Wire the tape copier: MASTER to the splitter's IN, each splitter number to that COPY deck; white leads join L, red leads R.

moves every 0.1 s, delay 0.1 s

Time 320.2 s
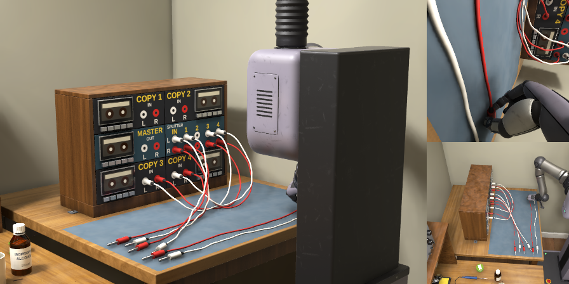C511 R558631688550573547432499573005t512528605i512555607m506537563r492534555e557530681

Ri502489499
Rt501504499i502488497
Rt502514494i504479492m500500498r500500498
Rt503523489i506470486m500500497
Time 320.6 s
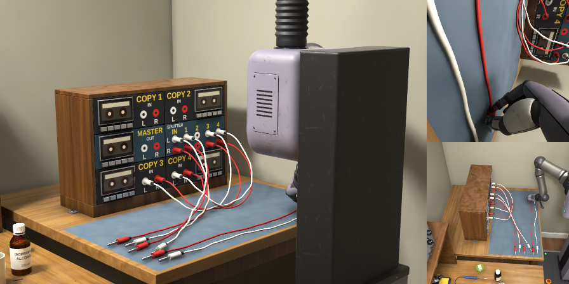C511 R557631688550573547432499573002t512530605i512553607m506537563r492534555e557530681

R501496499t503525487i506469484r500500497e505494500
R499485499t503524488i506468484m500500497
R491471502499499500500r500500498
R479456505500497500500t502518493i504476490m500500497r500500498
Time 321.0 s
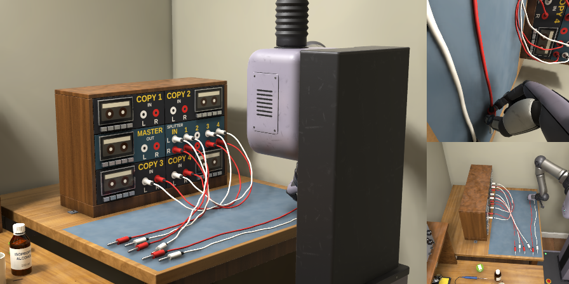C511 R558629688550573546432500573000t512531604i513551606m506537559r492534552e558529681

R467449510500490500500t501511496i502484494r500500498
R460447513500479500500t502512496m500500497r500500498
R457450516500470499500r500500498e490438475
R457455517500464500500m500500498r500501498
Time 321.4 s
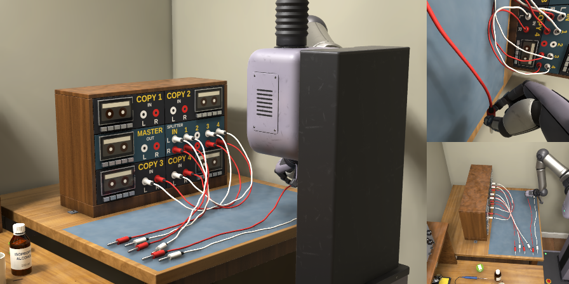C511 R547614692543574552423500564002t512529604i513550606m506537556r492534550e555512677

R458459517500461500500t502515495i503485495m500500498
R458462517500460500500t502518494i503483494r500501499
R459466518501460500500t502520492i503480492m500501498r500501499
R458470518501460500500t503522491i504477490
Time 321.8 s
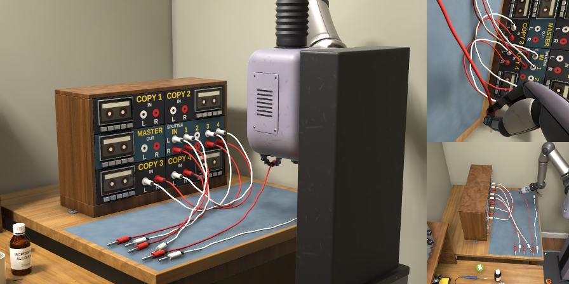C511 R533601698518574565404500526001t513530604i514551607m506537553r492535548e554495668

R459475518500459500500t503523490i501474488r500501499e526487489
R459479519500459500500t507525488i500472485e531497496
R459483520500459500500t508526487i504471485
R460486521501460500500t509526488
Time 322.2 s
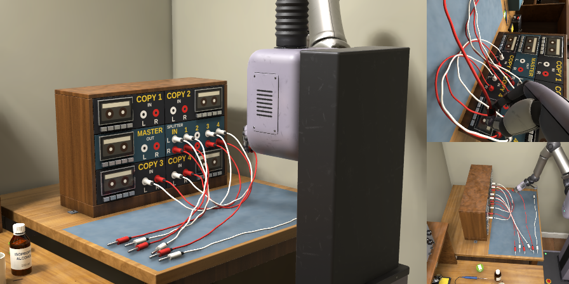C511 R518593704487574566402499482001t510531604i514550606m506538552r492536547e560489664

R459490523502461499500i505471486
R457496526501462499500
R457504526500468499500
R460512525499477499500
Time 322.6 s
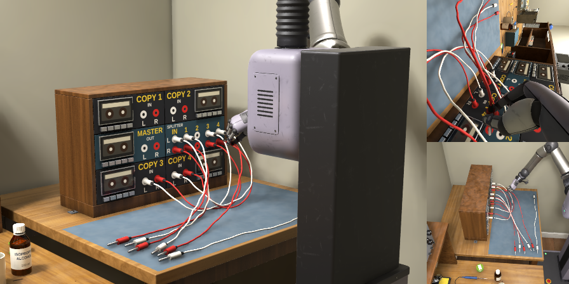C511 R505590712461573557418500443001t515530605i513550606m506538552r492536547e561493667

R467516523t501527486i506472486
R474517521500494500500
R481513516t498519492i504479491
R489508509t496512496i502485495
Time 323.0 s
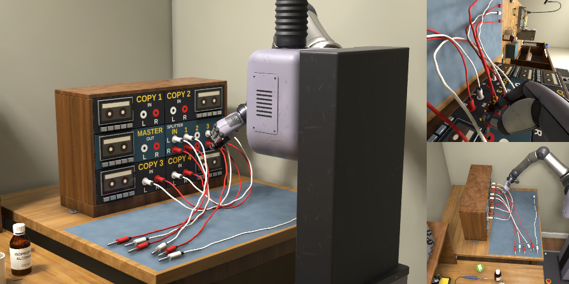C511 R494595720453574549427500431001t517531604i513550606m506538552r492536547e548503672

Rt496513496
Rt497514495
R500499499
hold
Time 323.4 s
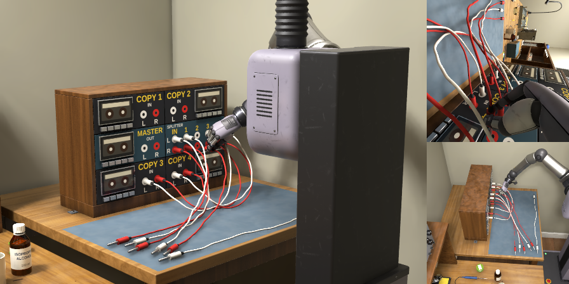C511 R492597722453573549428500431002t513530605i513551607m506538552r492536547e545506674

hold
R498498504500497500500
R496497508500494499500
R492497511500494499500
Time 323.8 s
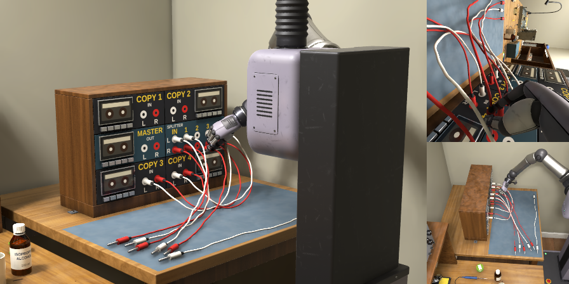C511 R492597722452573548429500430002t513530605i513551607m506538552r492536547e545507674

R489497512
R488498512
R488498511
R491498508
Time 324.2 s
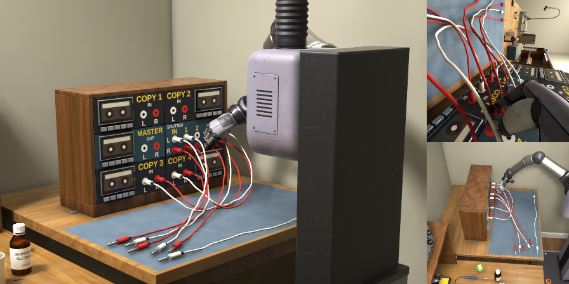C511 R489596726451574546432500427002t513530604i513551607m506538552r492536547e542510674

Rt501516494i503481493
Rt501519492i504479491
Rt501521491i505476490
Rt501523490i505474488
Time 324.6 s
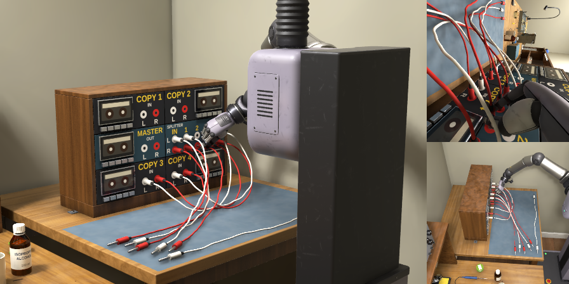C511 R487596728451574546432500427001t514531604i513551606m506538552r492536547e540512675

Rt501525488i505472486
R498499501t500513495i502485495
R499499500t500499500i499500500
R500499499t500498500i499502500
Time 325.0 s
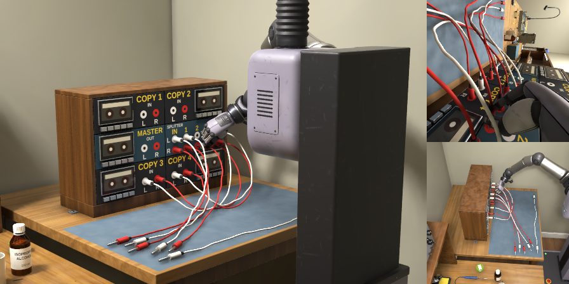C511 R487596728451574546432500427002t514530604i513551607m506538552r492536547e540512675

R501499498500500500500t500497500i500503500
R503500494t500497500i500503499
R507500489t499495500i499504499m500500502r500499502
R508500487t499497500i500502499m500498504r500498505
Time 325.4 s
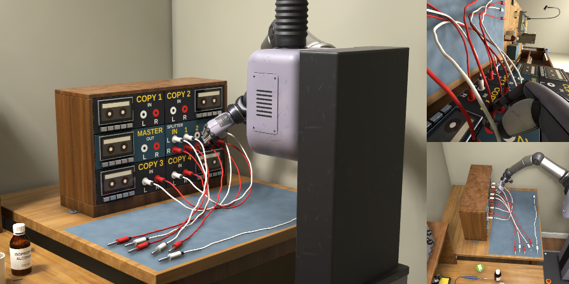C511 R488596727451574546432500427007t514527604i513555606m506538552r492536547e540512675

R507500489i500500499m500499507r500498505
Rt499500500m500499503r500499505
R501499497i500499500m499500502r500500504
Ri500499500m499500502r500500503
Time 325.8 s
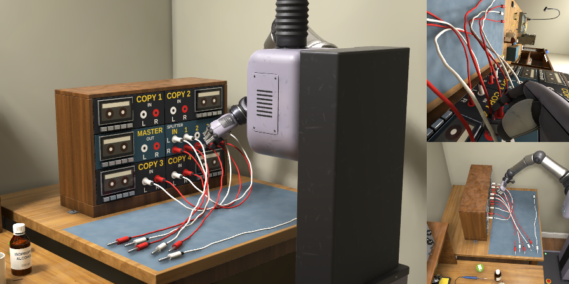C511 R490596724451574546432500427009t513524604i513556605m506537558r492534553e542509674

hold
Rm500500502
Rm500500502
hold
R501499499m500500502
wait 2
R500499498t500505500i501496500
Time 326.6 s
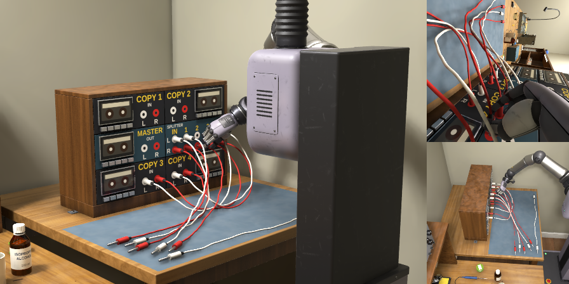C511 R490596724451574546432500427009t513524604i513555605m505536562r492534555e542509674

hold
Rt500505500i500496500
Rt500505500i500496500
Rt500504500i500496500
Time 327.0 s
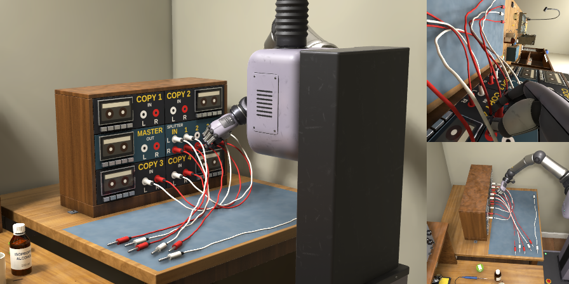C511 R490596724451574546432500427002t513529605i513551605m505536562r492534555e542509674

Rt500505500i501495500
Rt499500500i501495500
Rt500505498i500496498
Rt501514495i502487495m500500498r500500498
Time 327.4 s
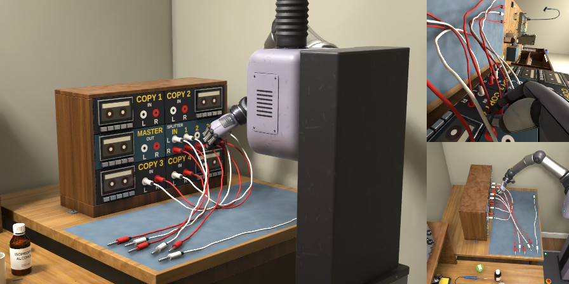C511 R490596724451574546432500427000t513531605i514548606m505536562r492534555e542509674

Rt502521492i503482492m500500497
R498499501t502521492i504481492r500500497
R493499505m500500497
R489499510r500500498
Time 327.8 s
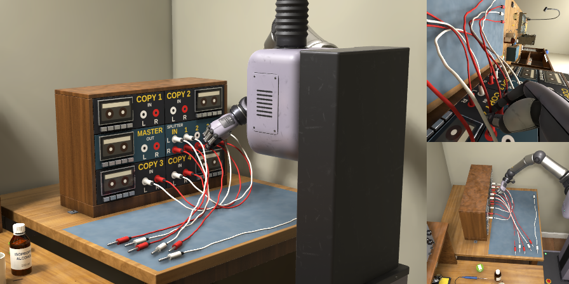C511 R490596724451574546432500427000t513533605i514547605m505536560r492534553e542509674

R485499513m500500497r500500498
R485499514r500500498
R487500510
Rm500500498r500500498
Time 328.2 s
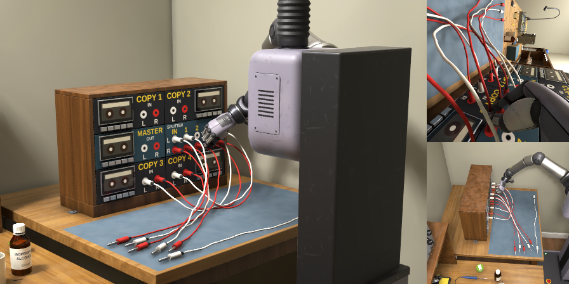C511 R488596727451574546432500427000t515533605i513547606m505537557r492534550e540512674

hold
R493500505
Rm500501498r500501499
hold
R494500504i504481492
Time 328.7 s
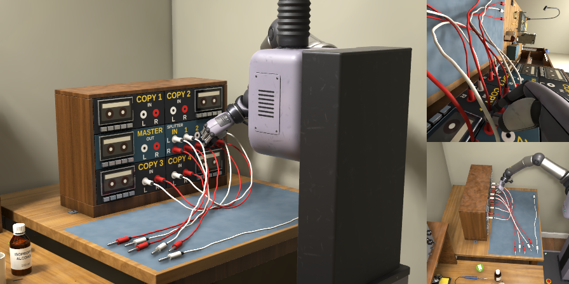C511 R487596727451574545432500427000t516533605i513547606m505537554r492535548e539513675

R496500501t498512495i503488495m500500501r500500501
R499500498t496498499i500501499m500499505r500499505
R500500497t496489500i499510500m500499508r500498506
R502499496t496488500i498511500r500499505
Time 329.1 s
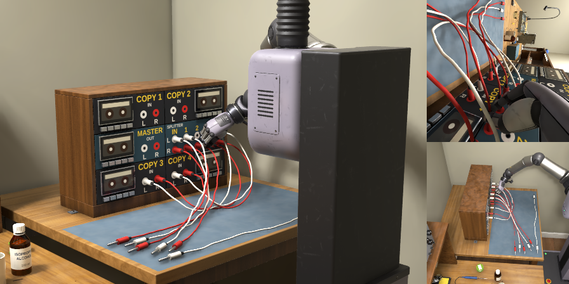C511 R487596727451574546432500427000t516531605i514548605m505537557r492534551e539512674

R507491491t497488500i499510500m500499503r500500503e512487498
R515484486500501500500t499494500i500504500m500500502e516478495
R527479479500508501500t500499500i500501500
R538479474500517500500
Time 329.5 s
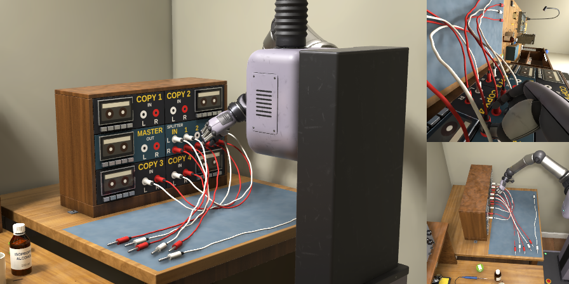C511 R489594725451574546432500427016t512519605i513559605m505536562r492534555e542508674

R545486471501526501500
R549495470501534500500t500501500
R550503470500537500500
R549509469498539500500e547485486
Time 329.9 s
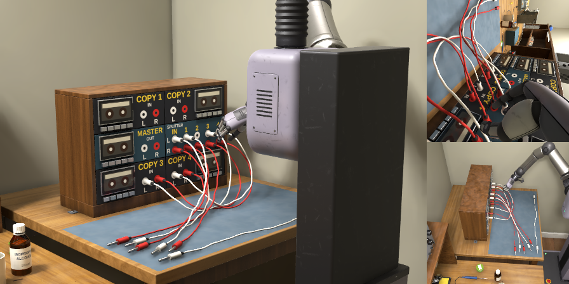C511 R504589717465572560413500450015t513520605i513559605m505536562r492534555e556496669

R549513469498539500500
R549516472498539499500
R550519475500540498500
R551522478500541498500
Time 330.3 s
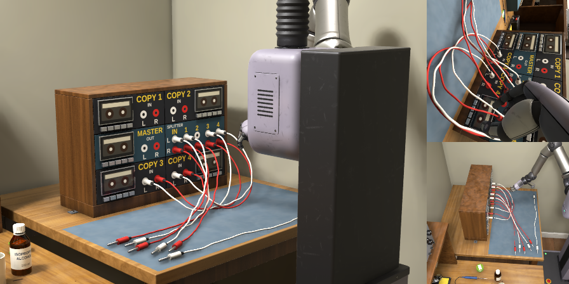C511 R520593708492574567401498490014t513521605i513559605m505536562r492534555e566491665

R552526478501542498500
R553530478501541499500
R553533478501541499500
R553534477501540499500e506541525
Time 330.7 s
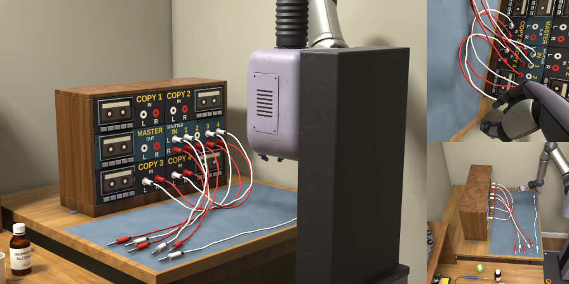C511 R537602701522574564406499534014t513521605i513559605m505536562r492534555e559493667

R553536476500537499500e514546524
R552536474500532499500e521549521
R549535472500522499500e522548517
R545532472500513499500e524546512
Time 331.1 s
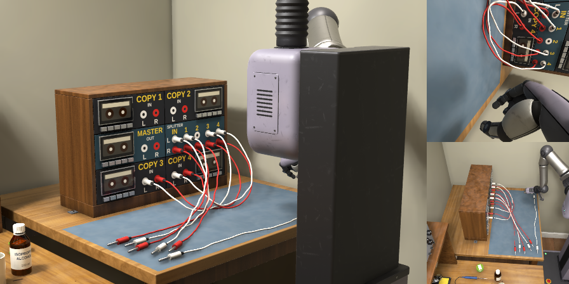C511 R555614693546573550426499568014t513521605i513559605m505536562r492534555e562507675

R538527474e520540508
R530521479
R518513486500501500500
R509507493
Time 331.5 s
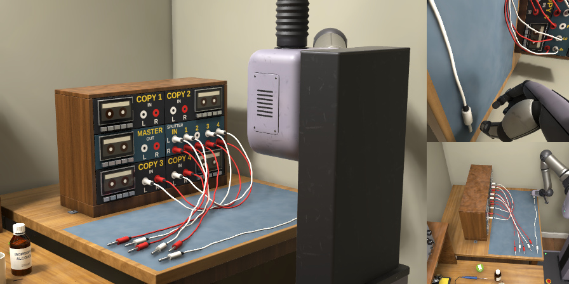C511 R567622686550573547432500573014t513521605i513559605m505536562r492534555e569520678

R502502497
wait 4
R499500500
hold
hold
hold
R499509500
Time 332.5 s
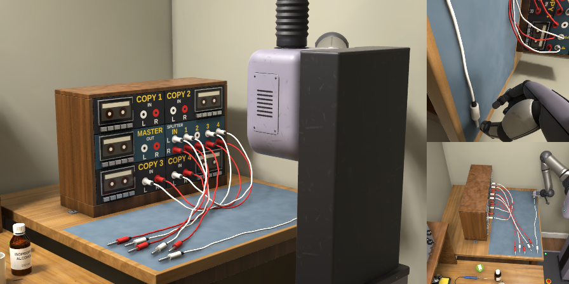C511 R568624685550573546432500573014t513521605i513559605m505536562r492534555e570523679

R499517501500501500500
R499523501
R499522500
R499515499
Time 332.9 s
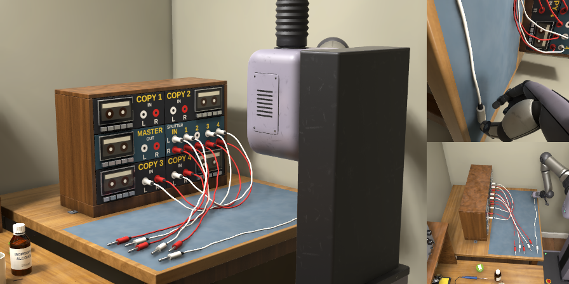C511 R568628685550573546432500574014t513521605i513559605m505536562r492534555e571527679

R499508499
hold
Ri500499500
hold
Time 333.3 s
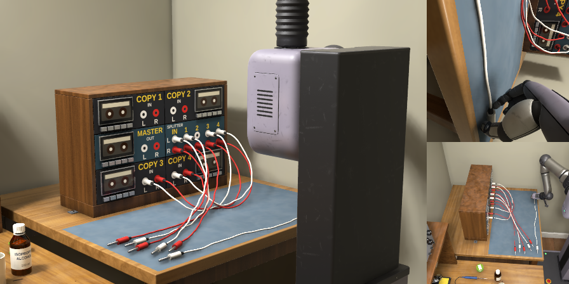C511 R568631685550573546433500574014t512521605i512559605m505536562r492534555e571531679

hold
Rt501506500i500495500
hold
Ri501494500
Rt501506500i501493500
Rt501505500i501492500
